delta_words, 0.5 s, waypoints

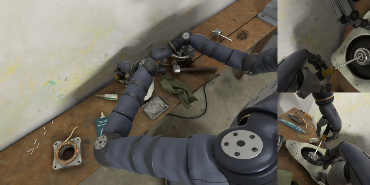R 42 737 581, -39 87 -32, -85 -47 -25, 10, tips 15 34 124, 24 60 125, 7 59 126, -10 40 66, -22 39 60. L -97 704 507, -48 86 -14, 31 2 -95, 26, tips 15 -26 124, 24 -68 125, 6 -68 126, -10 -41 64, -22 -40 58. Base. Camera 783, -3 85 53, 100 3 0

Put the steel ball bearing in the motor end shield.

R left 1 cw 1 open 2t499499501i500500500m500500500r500500500l501500500 L right 8 up 15 away 7 tipnear 4 cw 2 tipleft 9t500499499i500500500m500501499r500501501l500501501 B500500501
